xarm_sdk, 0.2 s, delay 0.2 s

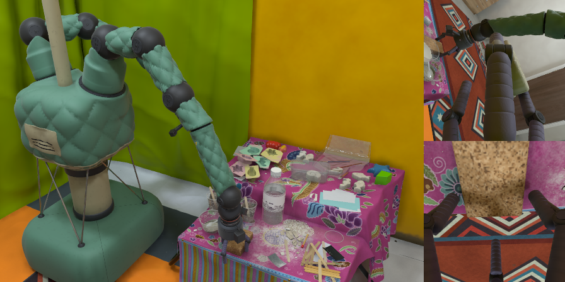R -36 -685 18, 11 0 -99, 50 -87 6, 90. L 225 -413 307, -67 -74 0, 1 0 100, 74. Camera -949 -1107 948, 79 43 -45, 47 -88 -1
right.set_servo_cartesian([-35.8, -684.8, 18.2, 176.8, -5.2, 30.0])
right.set_gripper_position(746)
left.set_servo_cartesian([224.8, -412.9, 307.5, 89.9, 0.3, -42.0])
left.set_gripper_position(613)

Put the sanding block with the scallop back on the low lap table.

right.set_servo_cartesian([-35.6, -684.6, 18.1, 176.8, -5.1, 30.0])
right.set_gripper_position(356)
left.set_servo_cartesian([224.9, -413.0, 307.5, 89.9, 0.3, -42.0])
left.set_gripper_position(282)
